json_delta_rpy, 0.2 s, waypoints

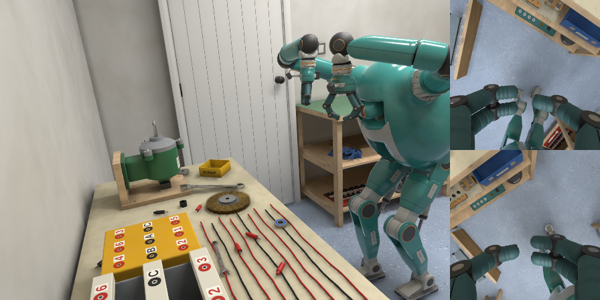R 462 10 1029, 10 0 -100, -47 -88 -4, 13, tips 0 -16 130, 12 15 131, -12 15 130. L 488 277 1019, 0 0 -100, 42 -91 0, 17, tips 0 18 130, 12 -17 131, -12 -16 131. Base. Camera 1132 1166 1282, -25 -92 -29, -95 29 -12

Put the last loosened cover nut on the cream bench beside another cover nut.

{"right": {"position": {"x": 0.4, "y": 0.0, "z": -0.1}, "thumb": {"thumb_x": 0.0, "thumb_y": 0.6, "thumb_z": -0.1}, "index": {"index_x": 0.0, "index_y": 0.4, "index_z": 0.1}, "middle": {"middle_x": 0.0, "middle_y": -0.5, "middle_z": -0.1}}, "left": {"position": {"x": 0.4, "y": 0.2, "z": -0.3}, "grip": 0.13, "thumb": {"thumb_x": 0.0, "thumb_y": -0.1, "thumb_z": 0.0}, "index": {"index_x": 0.0, "index_y": -0.6, "index_z": -0.1}, "middle": {"middle_x": 0.0, "middle_y": -0.3, "middle_z": 0.1}}, "base": {"forward": -49.8, "left": 0.0, "turn_left": 0.0}}
